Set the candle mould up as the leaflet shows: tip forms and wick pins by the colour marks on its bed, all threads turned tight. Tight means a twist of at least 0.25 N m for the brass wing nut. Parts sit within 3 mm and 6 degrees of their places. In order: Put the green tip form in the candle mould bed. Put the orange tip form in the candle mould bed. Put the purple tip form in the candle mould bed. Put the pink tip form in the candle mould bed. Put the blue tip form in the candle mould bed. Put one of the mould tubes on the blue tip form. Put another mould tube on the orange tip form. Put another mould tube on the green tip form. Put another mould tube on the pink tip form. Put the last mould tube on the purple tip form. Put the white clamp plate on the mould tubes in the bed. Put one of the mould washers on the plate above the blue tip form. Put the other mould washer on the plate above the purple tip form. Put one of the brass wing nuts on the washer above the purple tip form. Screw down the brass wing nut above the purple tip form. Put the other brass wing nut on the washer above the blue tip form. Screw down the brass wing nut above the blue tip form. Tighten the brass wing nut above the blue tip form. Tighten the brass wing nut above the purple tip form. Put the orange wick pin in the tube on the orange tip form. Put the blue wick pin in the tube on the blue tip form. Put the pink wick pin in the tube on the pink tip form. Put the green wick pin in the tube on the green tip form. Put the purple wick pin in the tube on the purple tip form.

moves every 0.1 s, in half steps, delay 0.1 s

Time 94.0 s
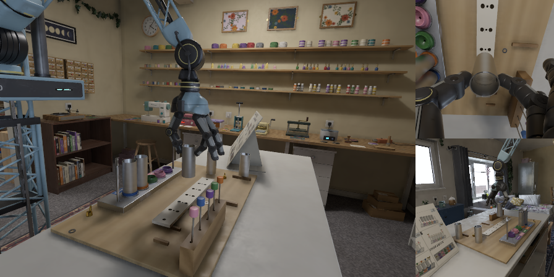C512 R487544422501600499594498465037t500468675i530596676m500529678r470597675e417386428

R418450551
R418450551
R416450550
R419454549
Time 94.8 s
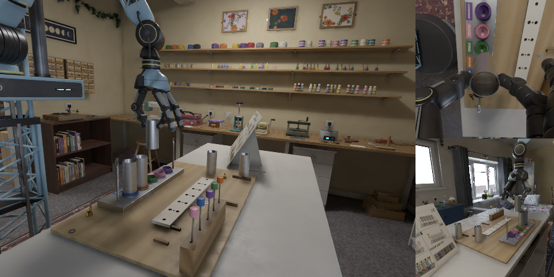C512 R454530442501600499594499465037t500468675i530595676m500529678r470595676e391363441

R499592502
R502590501
R500574500
R498554499
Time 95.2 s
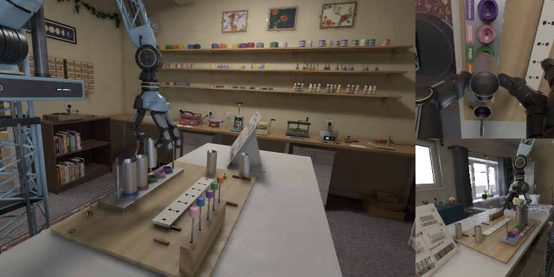C512 R453548443500600500594500465037t500468675i530595676m500529678r470595676e404372441

R499530498
hold
hold
R500500500
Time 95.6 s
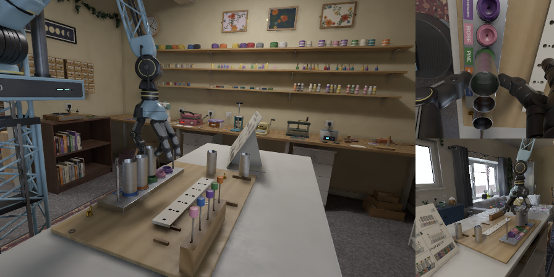C512 R453554443500600500594500465037t500468675i530595676m500529678r470595676e410377441

R502504501
R502512501
R502520499
R501526498
